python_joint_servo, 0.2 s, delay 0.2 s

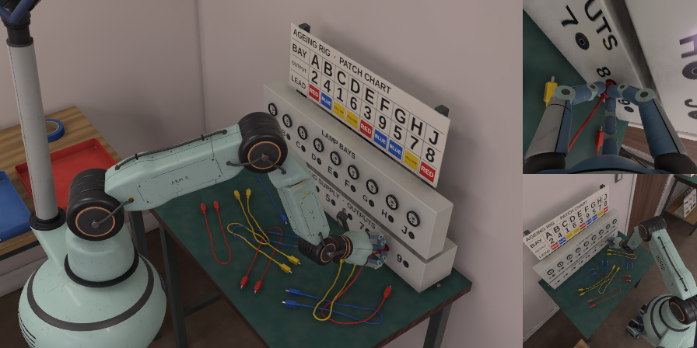R joints 25 62 97 -31 -46 72, 650 -221 831, 86 -2 -50, 23 -87 43, 8, tips 0 -16 145, 4 2 142, -14 9 146. Torso joints 312. Base. Camera -317 -1074 2090, 44 64 -63, 82 -57 0
arm.servo_j([0.439, 1.075, 1.693, -0.537, -0.800, 1.256])
arm.gripper.move(0.008)
arm.move_thumb(0.000, -0.016, 0.145)
arm.move_index(0.004, 0.002, 0.142)
arm.move_middle(-0.014, 0.009, 0.146)
torso.move(0.312)
base.move(0.000, 0.000, 0.000)

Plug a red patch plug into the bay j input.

arm.servo_j([0.481, 1.015, 1.807, -0.587, -0.849, 1.246])
arm.gripper.move(0.013)
arm.move_thumb(0.000, -0.018, 0.144)
arm.move_index(0.008, 0.004, 0.143)
arm.move_middle(-0.015, 0.010, 0.146)
